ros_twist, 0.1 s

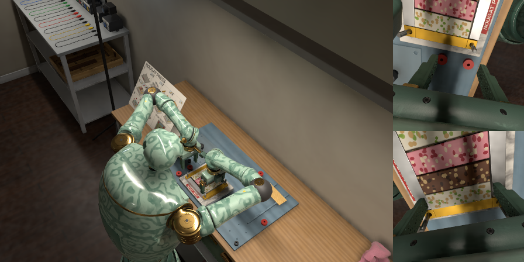R 384 -11 926, 0 0 -100, 100 0 0, 110. L 346 131 984, 0 0 -100, -100 2 0, 66. Base. Camera -317 -775 2354, 43 55 -71, 80 -59 2

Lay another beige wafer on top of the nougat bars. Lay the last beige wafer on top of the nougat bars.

right_twist: {linear: {x: 0.007, y: -0.007, z: 0.110}, angular: {x: 0.00, y: 0.00, z: 0.00}}
right_gripper: {position: 0.070}
left_twist: {linear: {x: 0.013, y: -0.006, z: 0.006}, angular: {x: 0.00, y: 0.00, z: 0.00}}
left_gripper: {position: 0.067}
cmd_vel: {linear: {x: 0.000, y: 0.000}, angular: {z: 0.00}}
